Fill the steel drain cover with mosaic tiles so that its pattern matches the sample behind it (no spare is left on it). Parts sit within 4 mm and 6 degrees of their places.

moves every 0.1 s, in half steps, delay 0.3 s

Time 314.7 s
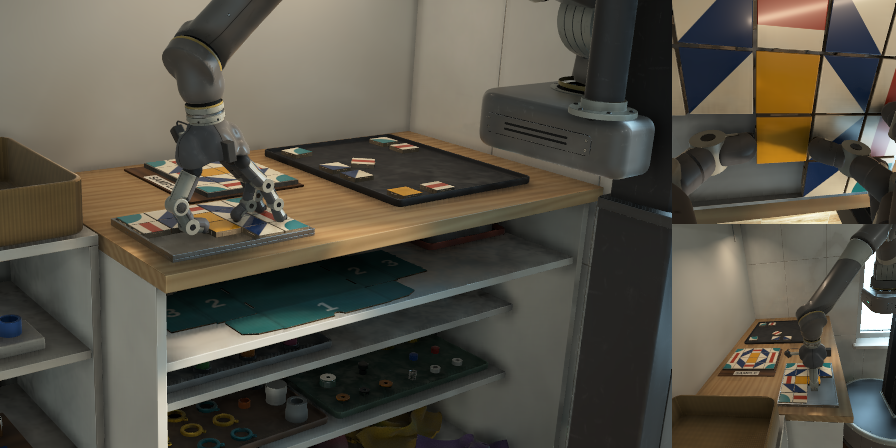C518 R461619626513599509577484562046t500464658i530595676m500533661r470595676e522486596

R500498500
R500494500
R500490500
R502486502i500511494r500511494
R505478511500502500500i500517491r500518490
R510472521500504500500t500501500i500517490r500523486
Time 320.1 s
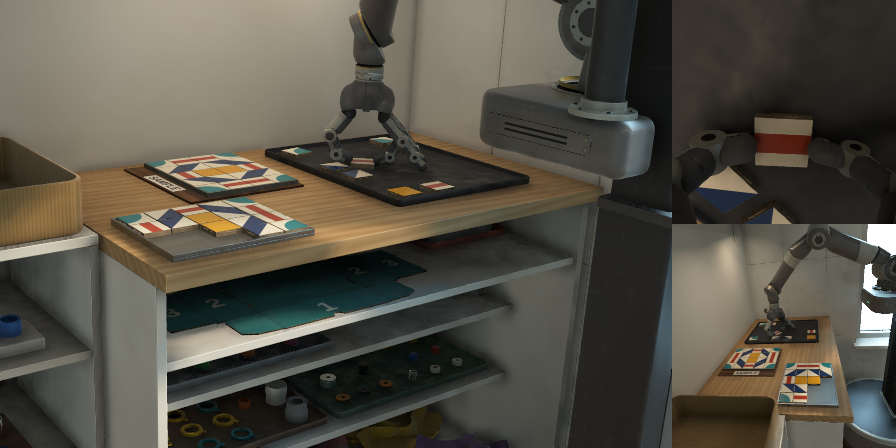C518 R521621747499600501600501495042t500465658i530619662m500530660r470619662e538487673

Rt500504498i500498501
Rr500497502
R500500500i500498501
Ri500496503r500497502
R500498500r500496502
hold
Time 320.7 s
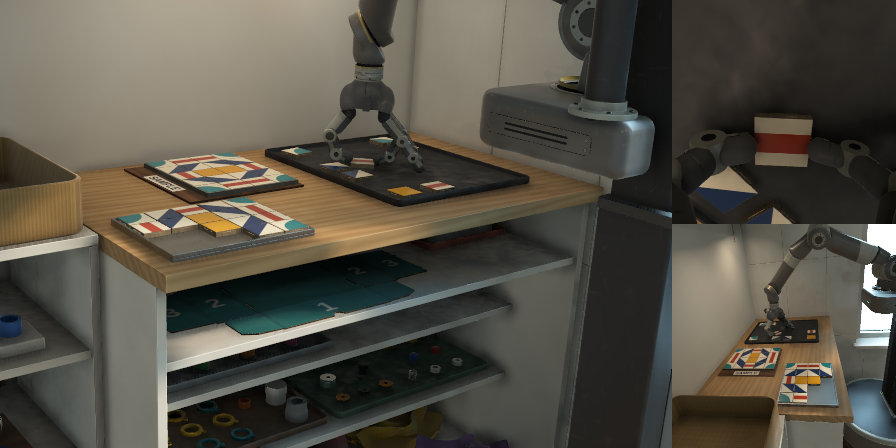C518 R521621747499600501600501495041t500465658i530615665m500530660r470615665e538487673

R500496500
R500494500t500505498i500497501m500494498r500497502
R500488502t500506498i500497502m500492497r500496503
R500482500i500495503m500491497r500496503
R502478500t500507498i500494504m500490497r500494504
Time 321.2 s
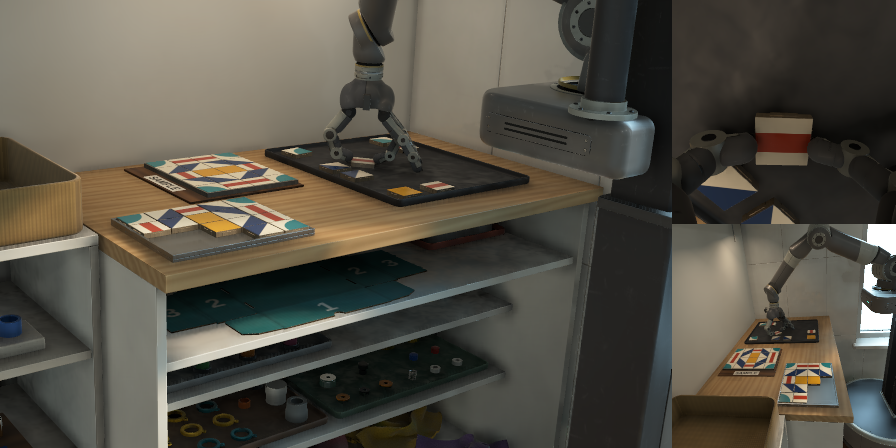C518 R521620747499600501600501495041t500466658i530612667m500530660r470612666e538487673

R502478500i500493504m500489496r500493504
R498476496t500507497i500494503r500493504
R493474487498498500500t500508497i500494503m500487495r500493503
R487472472498496500500i500494503r500494503
R483474456498492498500
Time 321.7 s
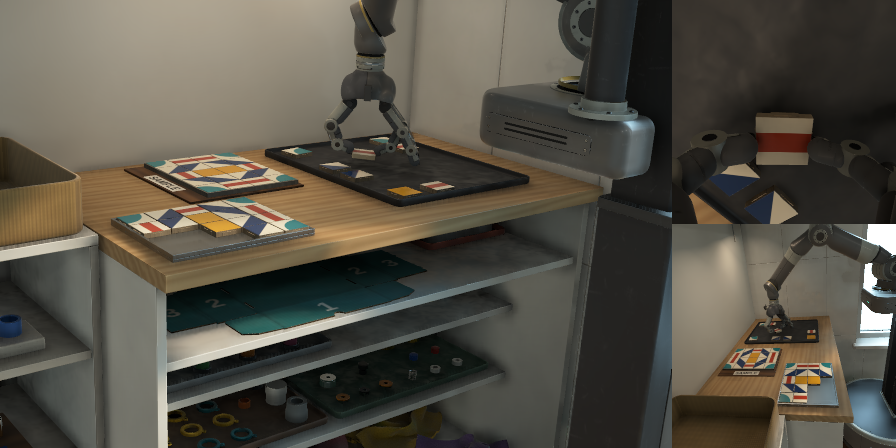C518 R521614747499600501600501495041t500466658i530603672m500530661r470603672e539483671

R475476437498490498500i500496502r500497502
R465480417498486496500
R461482405498484496500
R461484403496486496500
R463488403496486496500
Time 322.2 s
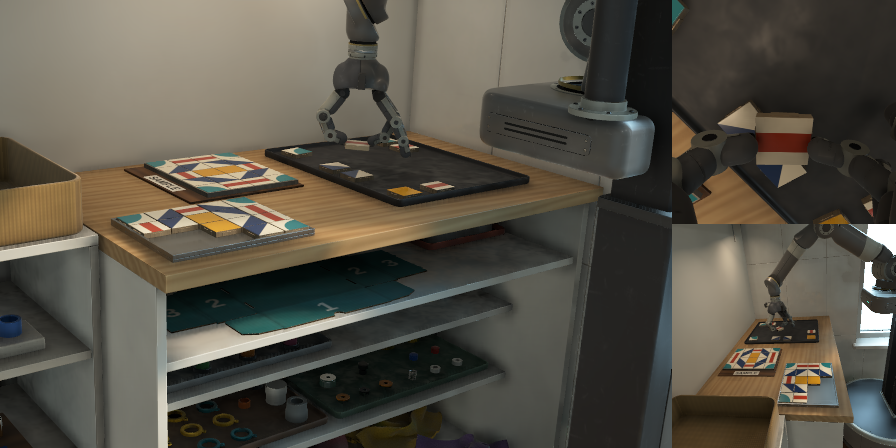C518 R515608732500600499600500503041t500466658i530597675m500530661r470596676e538475660

R463494405496486496500e496478447
R461496405496484496500i500498501r500499500
R461500403496484496500
R461502403496486496500
R461500405498486496500
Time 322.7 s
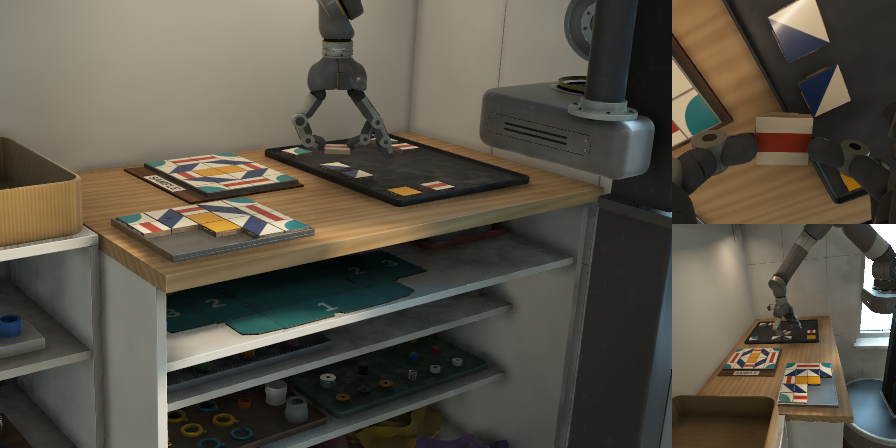C518 R504605705504600498598496517041t500466658i530596676m500530661r470595676e536468644

R461500405498484496500
R461500403498484496500
R461500403496486496500
R461500403496486496500
R463502405498484496500
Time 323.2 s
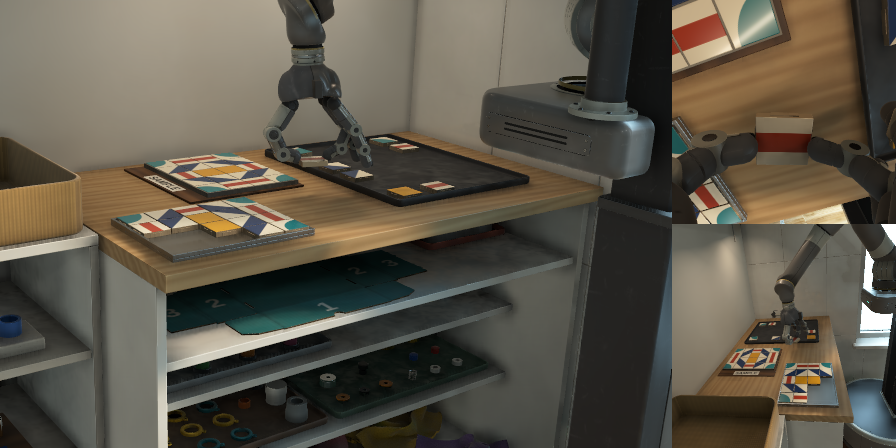C518 R493605678509600497594492532041t500466658i530595676m500530661r470595676e533466628

R463504405498484496500
R461506403498486496500
R461510403498486496500
R461514403498486498500
R463518405498486498500
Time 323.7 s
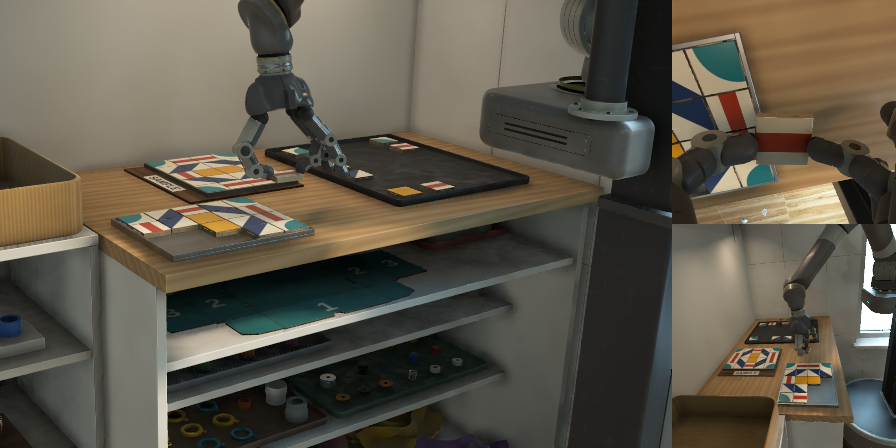C518 R483606652514599497589489545041t500466658i530595676m500530661r470595676e531468614

R464518409498486496500
R466520413500486496500
R470520426500488498500
R479518443498492500500
R484516462498494500500
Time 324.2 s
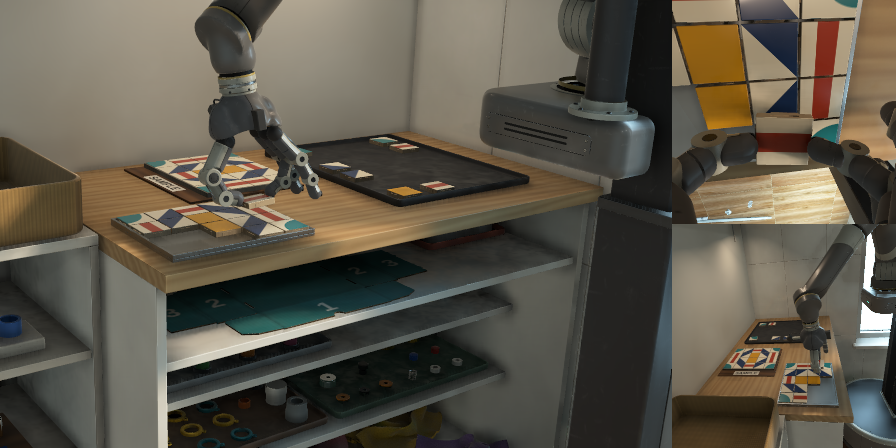C518 R472611626518598499581486557041t500466658i530595676m500530661r470595676e527475601

R491514477
R494510485500498500500
R497506494
hold
hold
